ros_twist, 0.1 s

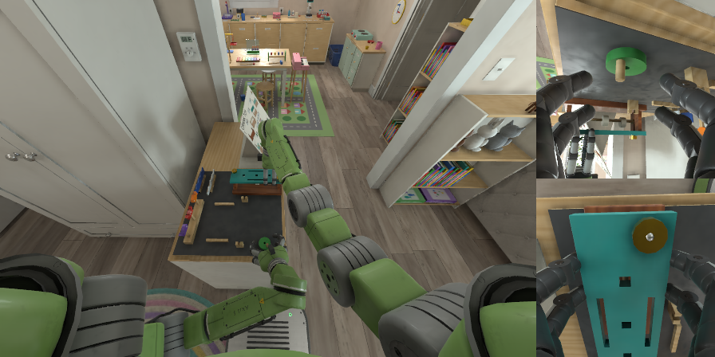R 646 -2 103, 0 2 -100, -100 0 0, 73, tips 18 -45 147, 18 44 146, -18 44 146, -18 -45 146. L 342 8 69, 67 25 -70, -35 94 0, 61, tips 18 38 146, 18 -39 147, -18 -39 147, -18 39 146. Base. Camera 120 -9 747, 62 2 -78, 2 -100 -1

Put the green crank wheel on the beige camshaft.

right_twist: {linear: {x: 0.000, y: 0.000, z: 0.000}, angular: {x: 0.00, y: 0.00, z: 0.00}}
right_gripper: {position: 0.059}
right_thumb: {thumb_x: 0.000, thumb_y: 0.000, thumb_z: 0.000}
right_index: {index_x: 0.000, index_y: 0.000, index_z: 0.000}
right_middle: {middle_x: 0.000, middle_y: 0.000, middle_z: 0.000}
right_ring: {ring_x: 0.000, ring_y: 0.000, ring_z: 0.000}
left_twist: {linear: {x: 0.068, y: 0.028, z: -0.072}, angular: {x: 0.05, y: 0.01, z: -0.03}}
left_gripper: {position: 0.061}
left_thumb: {thumb_x: 0.000, thumb_y: 0.000, thumb_z: 0.000}
left_index: {index_x: 0.000, index_y: 0.000, index_z: 0.000}
left_middle: {middle_x: 0.000, middle_y: 0.000, middle_z: 0.000}
left_ring: {ring_x: 0.000, ring_y: 0.000, ring_z: 0.000}
cmd_vel: {linear: {x: 0.000, y: 0.000}, angular: {z: 0.00}}
